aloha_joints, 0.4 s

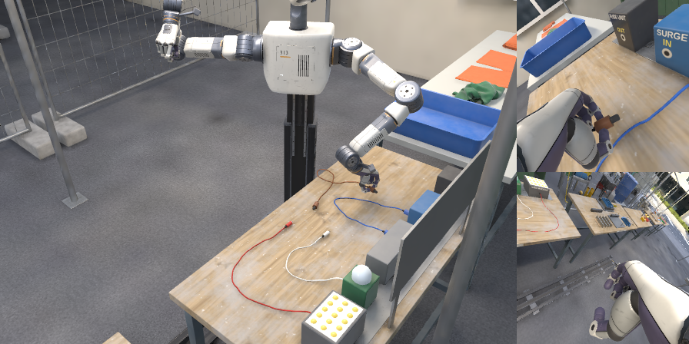R joints -51 79 106 120 99 -105 20, 318 -460 528, 0 0 -100, 100 0 0, 20, tips 17 22 106, 17 71 108, 6 44 75, -10 40 66, -22 39 59. L joints 75 46 -115 95 -104 94 20, 416 354 49, 11 14 -99, 78 -63 0, 4, tips 17 -33 106, 18 -60 108, 7 -45 63, -10 -42 56, -22 -41 51. Torso joints 849. Base. Camera 1982 254 1221, -80 -19 -57, -20 98 -3
[1.301, 0.803, -2.013, 1.655, -1.807, 1.633, 0.349, 0.05, 0.017, -0.033, 0.106, 0.018, -0.060, 0.108, 0.007, -0.045, 0.063, -0.010, -0.042, 0.056, -0.022, -0.041, 0.051, -0.897, 1.377, 1.853, 2.093, 1.725, -1.839, 0.349, 0.21, 0.017, 0.022, 0.106, 0.017, 0.071, 0.108, 0.006, 0.044, 0.075, -0.010, 0.040, 0.066, -0.022, 0.039, 0.059, 0.849, 0.000, 0.000, 0.000]

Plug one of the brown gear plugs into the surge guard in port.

[1.268, 0.900, -2.005, 1.577, -1.783, 1.581, 0.331, 0.00, 0.021, -0.058, 0.090, 0.024, -0.034, 0.089, 0.007, -0.045, 0.063, -0.010, -0.042, 0.056, -0.021, -0.041, 0.052, -0.898, 1.377, 1.852, 2.092, 1.724, -1.839, 0.347, 0.21, 0.017, 0.022, 0.106, 0.017, 0.071, 0.108, 0.006, 0.044, 0.075, -0.010, 0.041, 0.066, -0.022, 0.039, 0.059, 0.849, 0.000, 0.000, 0.000]
